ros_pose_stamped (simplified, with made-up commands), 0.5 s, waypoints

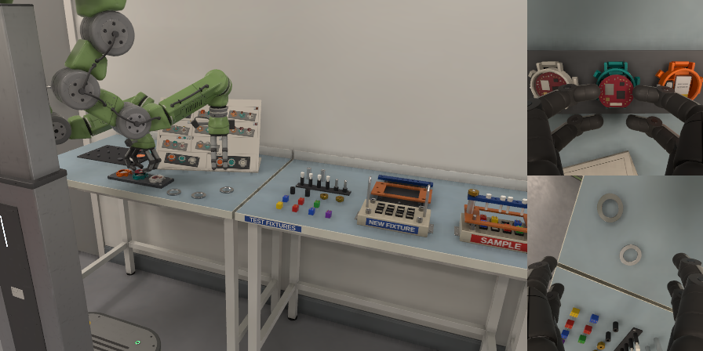R 372 -367 135, 0 0 -100, 89 46 0, 126, tips 18 -74 147, 18 74 147, -18 74 147, -18 -74 147. L 390 -26 31, -11 1 -99, 3 100 1, 31, tips 18 25 131, 18 -23 131, -18 -20 130, -18 20 130. Base. Camera -878 -1041 612, 87 35 -36, 38 -92 1
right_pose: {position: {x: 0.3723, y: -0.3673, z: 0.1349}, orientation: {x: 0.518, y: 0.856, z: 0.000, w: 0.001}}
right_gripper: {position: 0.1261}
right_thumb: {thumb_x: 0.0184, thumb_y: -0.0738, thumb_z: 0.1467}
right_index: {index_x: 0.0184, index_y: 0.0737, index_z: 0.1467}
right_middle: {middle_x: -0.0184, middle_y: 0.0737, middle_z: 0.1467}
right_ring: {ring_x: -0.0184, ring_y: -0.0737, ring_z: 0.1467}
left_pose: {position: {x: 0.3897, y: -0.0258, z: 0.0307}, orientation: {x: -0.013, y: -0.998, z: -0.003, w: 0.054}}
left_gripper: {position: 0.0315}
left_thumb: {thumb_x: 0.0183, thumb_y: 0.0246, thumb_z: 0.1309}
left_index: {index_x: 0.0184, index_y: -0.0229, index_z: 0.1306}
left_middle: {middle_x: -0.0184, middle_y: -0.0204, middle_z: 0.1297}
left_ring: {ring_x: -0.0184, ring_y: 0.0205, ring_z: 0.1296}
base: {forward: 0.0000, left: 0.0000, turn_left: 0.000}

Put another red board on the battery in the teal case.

right_pose: {position: {x: 0.3722, y: -0.3673, z: 0.1349}, orientation: {x: 0.517, y: 0.856, z: -0.001, w: 0.002}}
left_pose: {position: {x: 0.3885, y: -0.0253, z: 0.0211}, orientation: {x: -0.014, y: -0.996, z: 0.001, w: 0.091}}
left_gripper: {position: 0.0165}
left_thumb: {thumb_x: 0.0183, thumb_y: 0.0216, thumb_z: 0.1289}
left_index: {index_x: 0.0184, index_y: -0.0179, index_z: 0.1286}
left_middle: {middle_x: -0.0184, middle_y: -0.0174, middle_z: 0.1287}
left_ring: {ring_x: -0.0184, ring_y: 0.0175, ring_z: 0.1286}
base: {forward: -0.0003, left: 0.0000, turn_left: 0.000}
